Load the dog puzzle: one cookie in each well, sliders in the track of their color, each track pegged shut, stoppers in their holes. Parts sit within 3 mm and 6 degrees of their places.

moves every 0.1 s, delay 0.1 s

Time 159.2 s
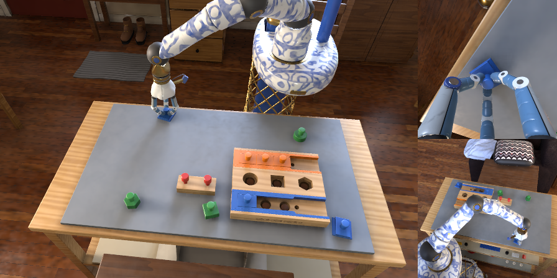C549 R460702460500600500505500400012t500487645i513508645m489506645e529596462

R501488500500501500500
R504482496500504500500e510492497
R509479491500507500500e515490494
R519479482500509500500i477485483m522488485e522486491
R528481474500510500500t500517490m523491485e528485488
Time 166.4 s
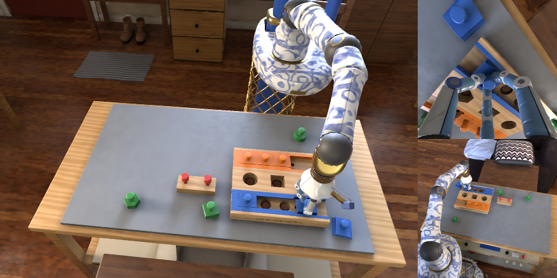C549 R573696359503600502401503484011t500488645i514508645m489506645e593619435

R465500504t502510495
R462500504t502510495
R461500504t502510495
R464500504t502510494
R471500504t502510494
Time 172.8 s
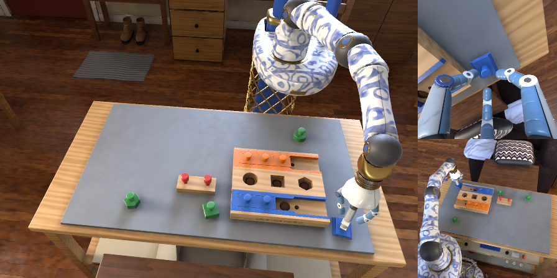C549 R598693346501599484535485408038t500473647i523513646m477513646e602619436

R499511499t500502500i499499500m501499500
R499516499t500504499i496498499m504498499
R500517500t500502500i499499500m502499500
R500513500t500506500i495497500m506497500
R500508500t500511501i491495501m509495501
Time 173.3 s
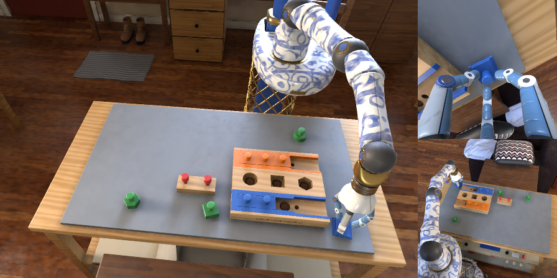C549 R598700346501599484535485408032t500476646i521512646m479512646e601623436

R500504500t500511500i490495500m509495500
Rt500505498i494496497m506496497
Rt500511494i485491491m515491491
Rt500518489i477487484m523487484
Rt500518490i476486484m524487484
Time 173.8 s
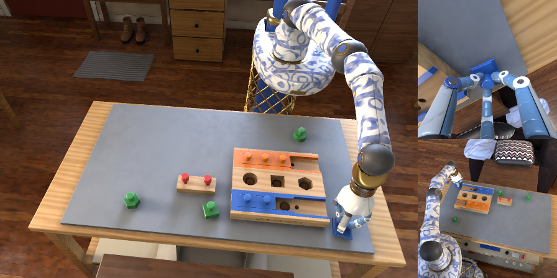C549 R598702346501599484535485408013t500487645i513508646m487507645e601624435

Ri477486484
hold
hold
R500494500
R500488500500501499500
R500486500501505499500
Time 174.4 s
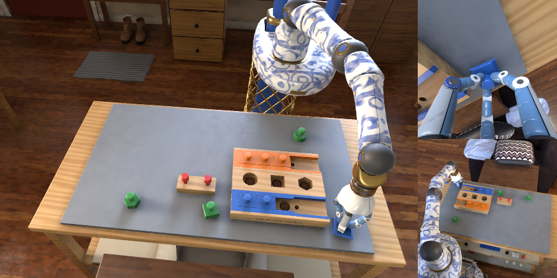C549 R598700346501599484535485408012t500487645i513507645m488507645e601624435

R500486500501510498500
R499483500502515498500
R499479501502517498500
R497477501502518498500
R497475502502519497500
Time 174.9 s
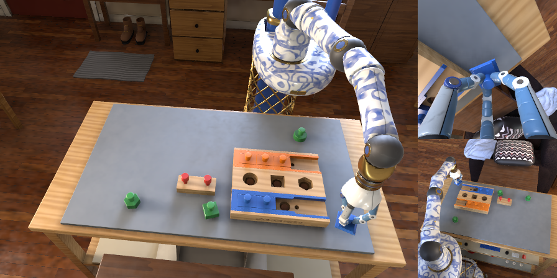C549 R598691346501599487513486402012t500487645i513507645m488507645e599622435

R495475504503519497500
R493476505503518498500
R490478506503518498500
R487482507502518498500
R483490509502519498500
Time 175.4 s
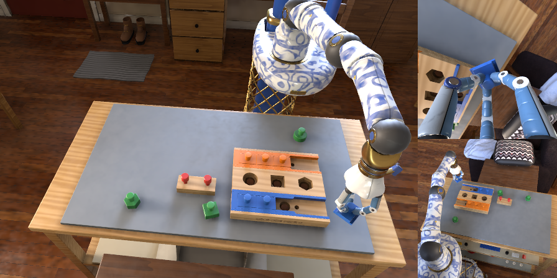C549 R594679348501600491479491403012t500487645i513507645m488507645e594618435

R480498511503519499500e506490504
R480506511503519499500
R480510511502518499500
R480512511502518499500
R481513510503518500500
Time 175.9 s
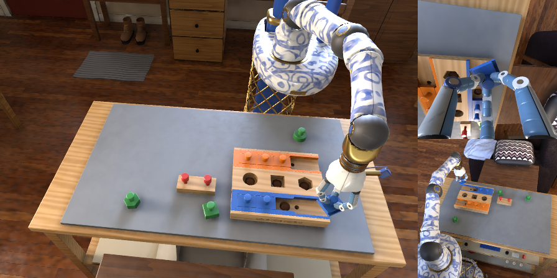C549 R584681353501600494447496415012t500487645i513507645m488507645e597612437

R483514509503519500500
R484515509502519500500
R487514507502518500500
R491512505502518500500
R495509503502514500500
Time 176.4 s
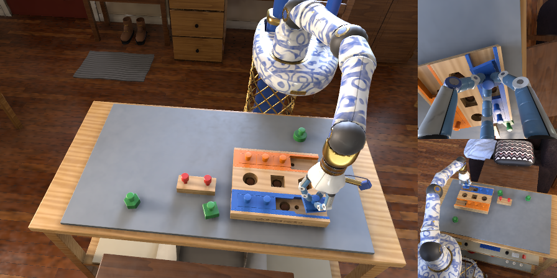C549 R575689358500600499420499440012t500487645i513507645m488507645e596614436

R498505502501510500500
R499502500500505500500i477486484
R500501500500502500500
hold
hold
hold
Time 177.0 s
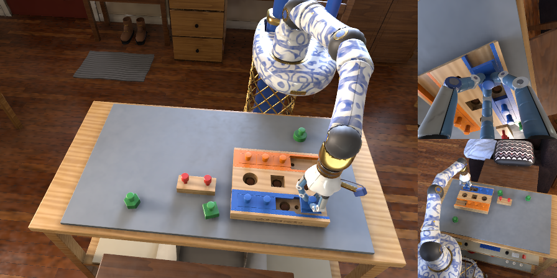C549 R575690358500600500415500448012t500487645i513507645m488507645e596615436

R501502500497499502500
R501505501495499504500
R502506502495499504500
R500506501
R499509500
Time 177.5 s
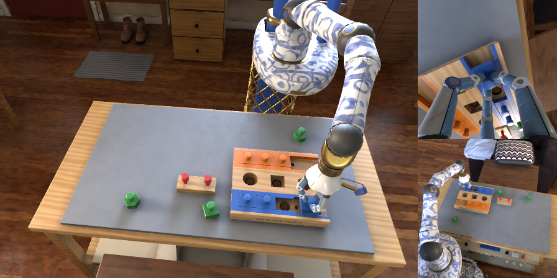C549 R575693358496600494415493447012t500487645i513507645m488507645e602613438

R500511500i477485483
R501507500
R500502500
hold
hold
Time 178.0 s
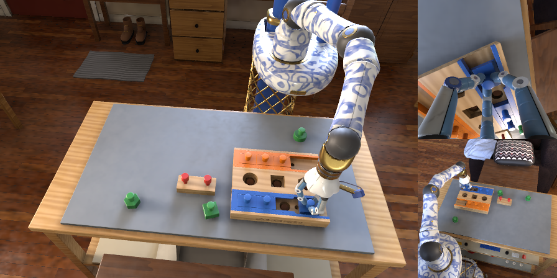C549 R575696358496600494416493447012t500487645i513507645m488506645e602614437

R493500501
R484500502e495503497
R474501503
R469501503
R470500504
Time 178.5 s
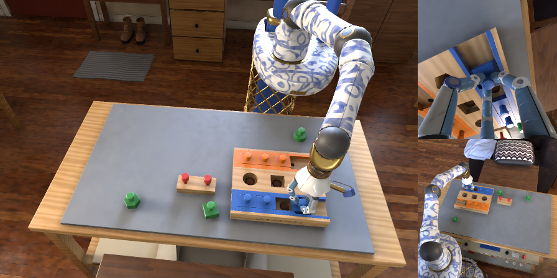C549 R568696359496600494415494447012t500487645i513507645m488506645e600614437

R474500503
R483501502
R489501501
hold
hold
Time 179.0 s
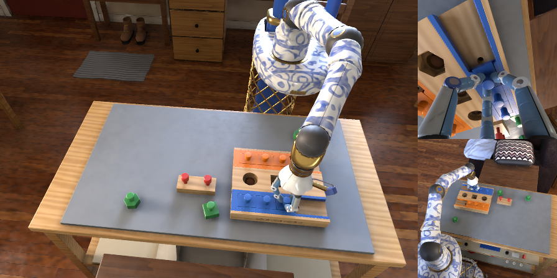C549 R558696360496600494415494447012t500487645i513507645m488506645e593614436

hold
R499500500t500509496i487492493m512494494
Rt500500499i499500500m501500500
R499499500t500499500i501500500m499500500
Rt500499500i501501500m499501500
Rt500499500i501501499m498501499
R500499500t500498499i501501499
Rt500492500i506504499m494504500
Rt500490501i507505500m494504501
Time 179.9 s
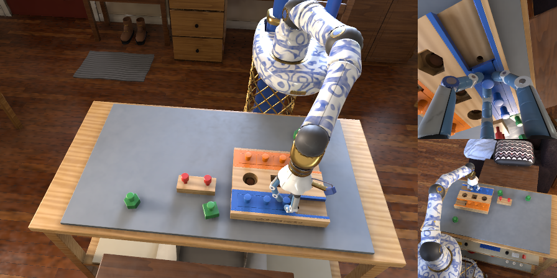C549 R558695360496600494415493447019t500483645i516509646m485508645e593614436

Rt500493502i505503501m494504502
R500499500t500496501i503502501m495503501
R500496500t500497501
R500492500t500497500m498502500
R500486501
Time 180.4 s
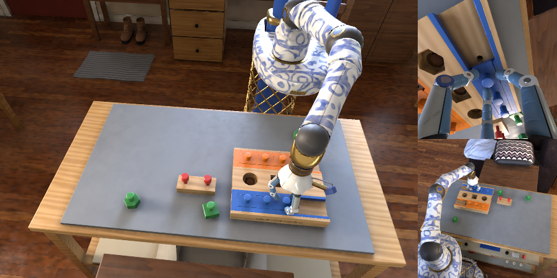C549 R558694360496600494416493447037t500473647i523513646m477513646e593613436

R497483502501499500500
R487483505501494500500
R474486508501489500500t500501500
R461491513502485500500
R452494516502482500500e474496500
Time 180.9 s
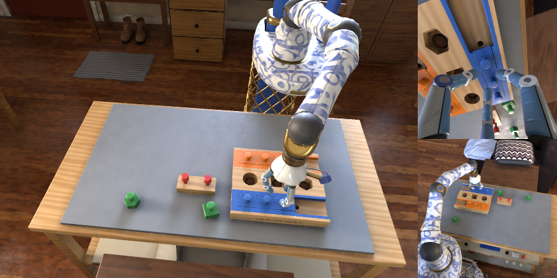C549 R550686362497600495422494438038t500473646i523513646m477514646e590609437

R448496518502480500500e471498500
R448496518502481500500
R448496517502481500500
R448497518502480500500
R449497517502481500500
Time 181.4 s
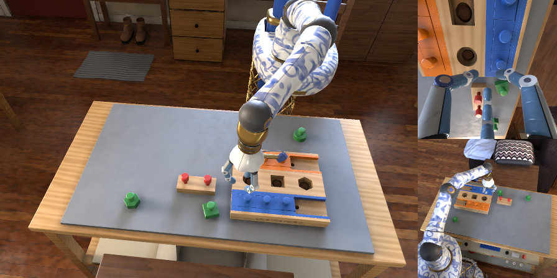C549 R523684371499600497448497415037t500473646i523513646m477514646e574607437

R451498516502481500500
R458502514501481500500
R468505511501481500500
R481506507501485500500
R491507503501490500500
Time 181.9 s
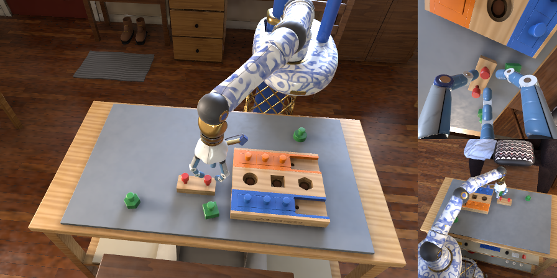C549 R502685378500600500480500402037t500473646i523513646m477514646e555611440

R497504501500495500500
hold
R500500500
hold
hold
R500500500
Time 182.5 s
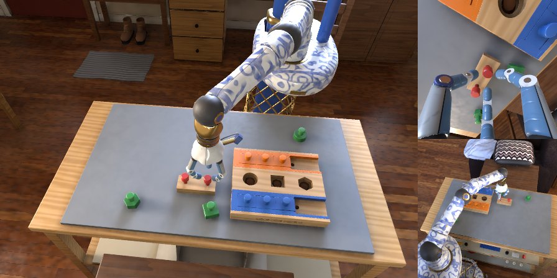C549 R501687378500600500486500401037t500473646i523513646m477514646e553613440

R501505499
R501510499t500501500i499499500m501499500
R501515499t500503499i496498498m504497498
R500516500t500501500i499499500m501499500
R500513500t500506501i495497501m505497501
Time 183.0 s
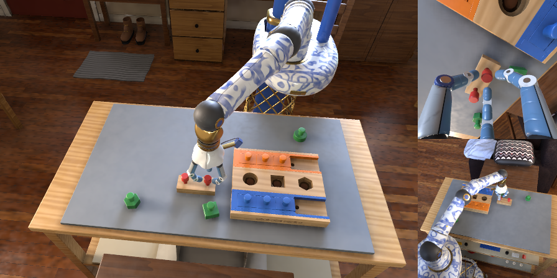C549 R501691378500600500486500401033t500475646i521512645m479512646e553615440

R500508500t500510501i492496501m508496501
R500504500t500506498i492496497m508495497
Rt500501500i499499500m501499500
Rt500505498i494497498m506496497
Rt500514494i485491492m516491492
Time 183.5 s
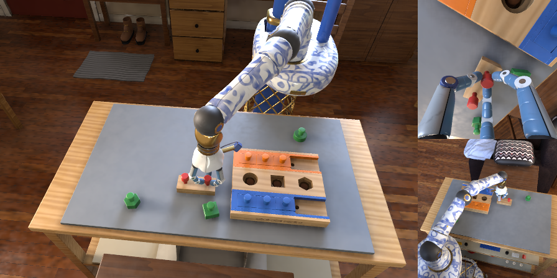C549 R501695378500600500486500401022t500481646i516509646m483509646e552617440

Rt500521489i476486484m525486484
Rt500521489i475485483m526486483
Ri476486484
Rm525485483
R500499500
R500496500e502502498
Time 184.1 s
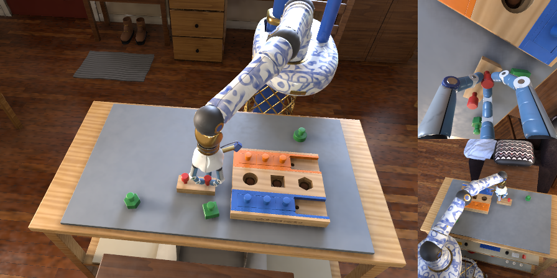C549 R501695378500600500486500401018t500484646i514508645m485509646e552617440

R500493500
R501488500
R502484500500499500500
R510481497500498500500
R521482494500496500500
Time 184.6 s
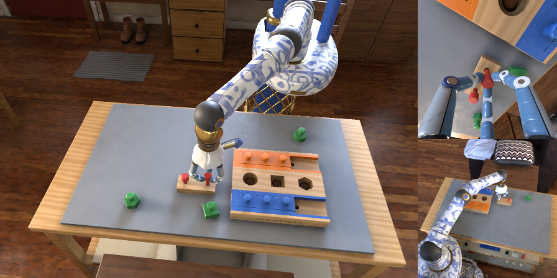C549 R501690378500600500487500401018t500484646i514508645m485509646e554615440

R534482490500495500500
R543483488501494500500
R548483486501493500500
R549484485500493500500
R548485485500493499500
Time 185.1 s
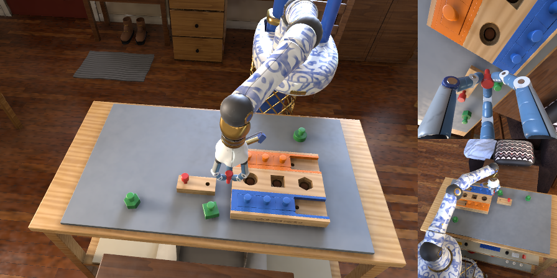C549 R519681373500600500496500400018t500484646i514508645m485509646e566606438

R548485486500493499500
R548486485500493500500e526496499
R548489486500493500500e526499499
R550494485500493500500
R549499485500494500500
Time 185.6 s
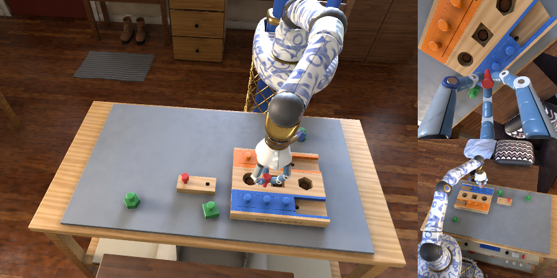C549 R544674365500600499509499400018t500484646i514508645m485509646e581602438

R545510486500493499500m524484483
R540521488500493499500
R526527492500493500500
R514527496500494500500
R505520498499495499500
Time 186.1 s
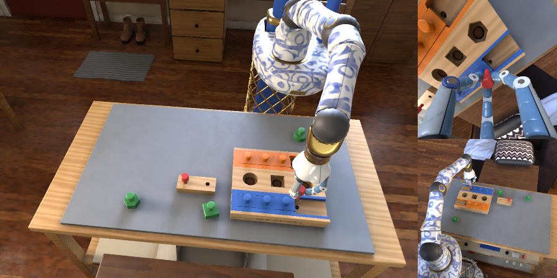C549 R566681359500600500521500402018t500484646i514508645m485509646e589607437

R502514499499496499500
R501506500500498500500
hold
hold
hold
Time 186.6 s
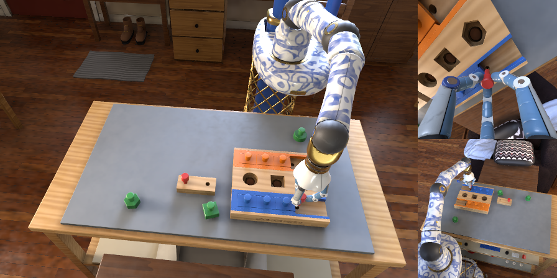C549 R567687359500600500526500404018t500484646i514508645m485509646e590610436

hold
R499503499
R499507499499499500500
R499508499
R500507500
R500507500
R500507500
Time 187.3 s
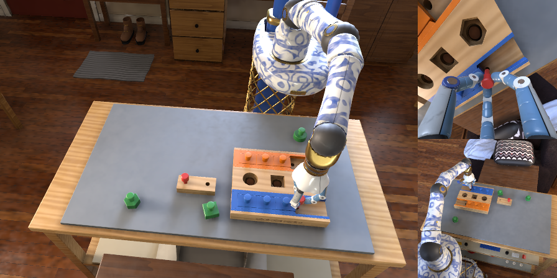C549 R567690359500600499527499404018t500484646i514508645m485509646e590611436

R500509500
R499511500
R499508500
R500503500
hold
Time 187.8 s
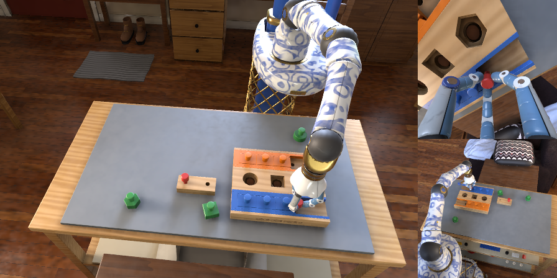C549 R567695359500600499527499404018t500484646i514508645m485509646e590613435

hold
Rt500515492i481490489m519487488
R500498500t500505498i493496497m507495497
Rt500499500i501500500m500501500
R500498500t500499500m499501500
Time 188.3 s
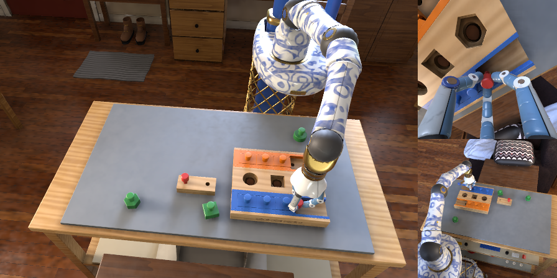C549 R567695359500600499527499404019t500482646i515509646m484509646e590613435

Rt500499500i501501500m499501500
Rt500498499i501501499m498501499
Rt500495500i504503500m496502500
Rt500495500i505503500m496502500
Ri504502501
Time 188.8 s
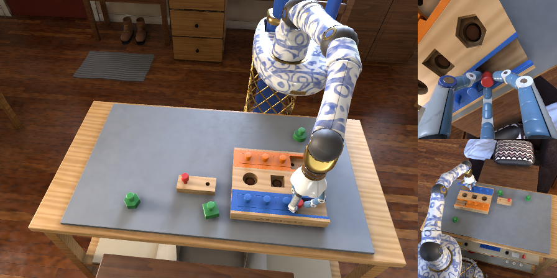C549 R567694359500600499527499404028t500478646i518511646m481511646e590613435

hold
R500498500t500497500i503501500m497501500
R500495500i502501500
R500491500
R500485501e501495500
R497482503500499500500e502492501
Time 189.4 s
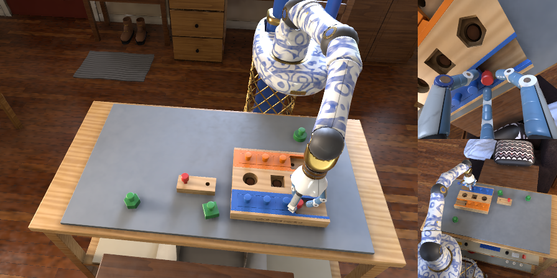C549 R567692359500600499527499404037t500473646i523513646m477513646e590612436

R491481508501495500500
R484484513501492500500
R480488515500489500500
R482493515500489500500
R487496511501491500500
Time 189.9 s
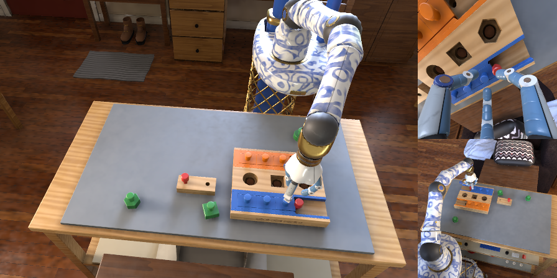C549 R561684363500600499537499407037t500473646i523513646m477513646e590605438

R492497507501494501500
hold
R499499501500499500500
hold
hold
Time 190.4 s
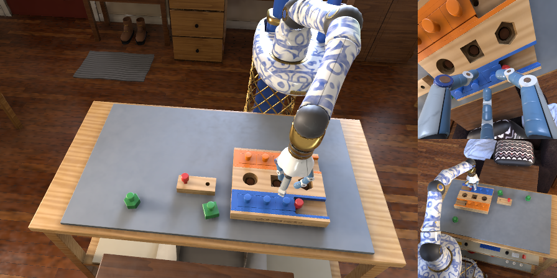C549 R557683366500600499546499411037t500473646i523513646m477513646e589601439

B500499500
B500492500
R500500500 B500482500
B500470501
B500461501
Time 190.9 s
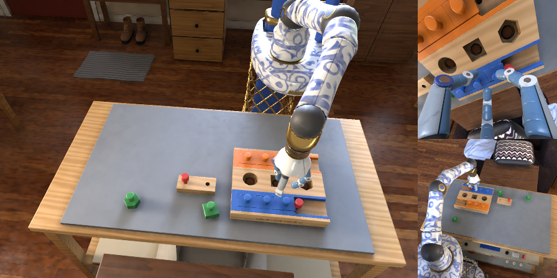C549 R554683366500600499546499411037t500473646i523513646m477513646e585601439

B500453501
B500447501
B500441502
B500439502
B500440501
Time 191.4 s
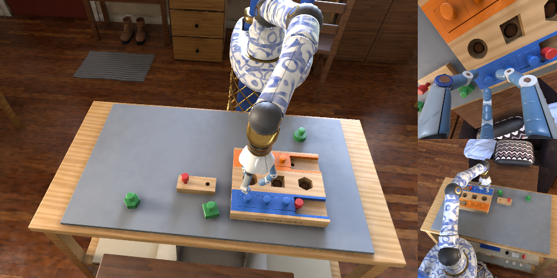C549 R529683369500600499546499411037t500473646i523513646m477513646e561601442

B500442501
B500446501
B500453501
B500462501
B500471501
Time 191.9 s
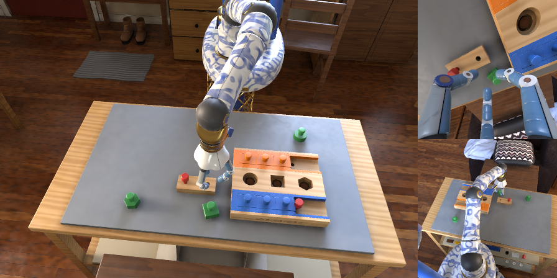C549 R501683371501600499547499412037t500473646i523513646m477513646e533601445

B500482500
hold
hold
hold
hold
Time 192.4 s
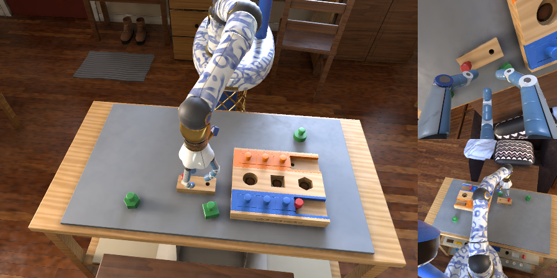C549 R494683372500600499547499412037t500473646i523513646m477513646e524601445

hold
hold
R496500503500498500500
R492500507500495500500
R486499512500493500500
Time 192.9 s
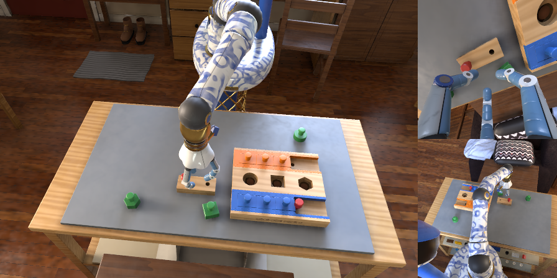C549 R493683372500600499548499412037t500473646i523513646m477513646e524601445

R481500515500492500500
R480503515500492500500
R484507512501492501500
R491508508501493501500
R495508504500495500500
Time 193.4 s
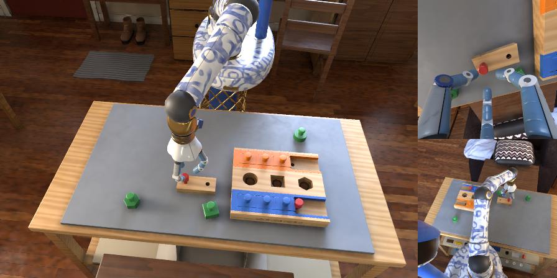C549 R485684379500600500559499420037t500473646i523513646m477513646e522597447

R498504501500497500500
hold
hold
hold
hold
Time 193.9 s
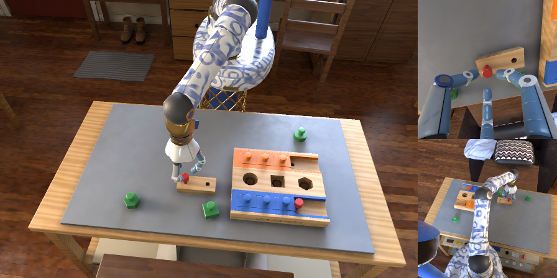C549 R483686380500600500564500423037t500473646i523513646m477513646e521597447

hold
hold
R499500500
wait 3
R500505501
R500510501t500502500i499500500m502499500
R500515501t500503499i495498498m505498498
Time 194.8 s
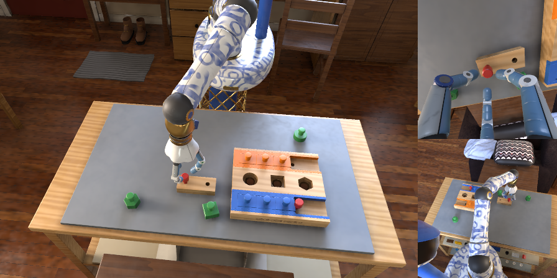C549 R483687380500600500564500423037t500473646i523513646m477513646e521597447

R500516501t500501500i499499500m501500500
R500514501t500505501i495497501m505497501
R500509500t500510501i493496501m507496501
Rt500506498i492496497m508495497
Rt500501500i499499500m501499500
